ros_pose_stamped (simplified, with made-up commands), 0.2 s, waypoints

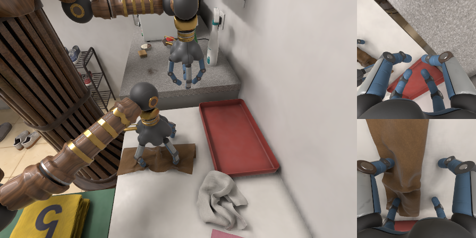R 603 -131 839, -1 2 -100, 35 94 2, 151, tips 0 -86 179, 85 0 179, 0 85 179, -91 0 179. L 643 136 999, 0 0 -100, -42 91 0, 43, tips 0 32 179, 31 0 178, 0 -31 179, -32 0 179. Base. Camera 834 -444 1419, -26 62 -74, 94 33 -5
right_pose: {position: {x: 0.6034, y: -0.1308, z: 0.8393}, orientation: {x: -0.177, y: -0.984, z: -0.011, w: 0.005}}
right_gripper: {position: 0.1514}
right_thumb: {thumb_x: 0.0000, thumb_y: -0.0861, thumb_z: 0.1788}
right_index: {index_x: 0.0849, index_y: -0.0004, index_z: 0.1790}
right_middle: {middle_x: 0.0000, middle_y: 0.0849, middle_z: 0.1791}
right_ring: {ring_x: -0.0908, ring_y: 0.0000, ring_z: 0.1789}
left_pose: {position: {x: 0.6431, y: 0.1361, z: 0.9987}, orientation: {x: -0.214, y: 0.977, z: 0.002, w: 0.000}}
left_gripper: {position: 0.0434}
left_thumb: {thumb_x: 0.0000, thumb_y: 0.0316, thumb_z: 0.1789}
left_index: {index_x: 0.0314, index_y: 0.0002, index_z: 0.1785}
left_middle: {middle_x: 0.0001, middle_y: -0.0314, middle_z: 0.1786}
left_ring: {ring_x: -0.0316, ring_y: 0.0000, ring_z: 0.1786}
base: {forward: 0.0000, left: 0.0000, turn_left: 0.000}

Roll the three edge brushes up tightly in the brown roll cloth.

right_pose: {position: {x: 0.6016, y: -0.1289, z: 0.8375}, orientation: {x: -0.176, y: -0.984, z: -0.013, w: 0.011}}
right_gripper: {position: 0.1509}
right_thumb: {thumb_x: 0.0000, thumb_y: -0.0878, thumb_z: 0.1793}
right_index: {index_x: 0.0866, index_y: -0.0004, index_z: 0.1796}
right_middle: {middle_x: 0.0000, middle_y: 0.0865, middle_z: 0.1796}
right_ring: {ring_x: -0.0874, ring_y: 0.0000, ring_z: 0.1795}
left_pose: {position: {x: 0.6433, y: 0.1360, z: 0.9985}, orientation: {x: -0.214, y: 0.977, z: 0.002, w: 0.000}}
left_thumb: {thumb_x: 0.0000, thumb_y: 0.0317, thumb_z: 0.1789}
left_index: {index_x: 0.0315, index_y: 0.0002, index_z: 0.1784}
left_middle: {middle_x: 0.0001, middle_y: -0.0315, middle_z: 0.1786}
left_ring: {ring_x: -0.0313, ring_y: 0.0000, ring_z: 0.1785}
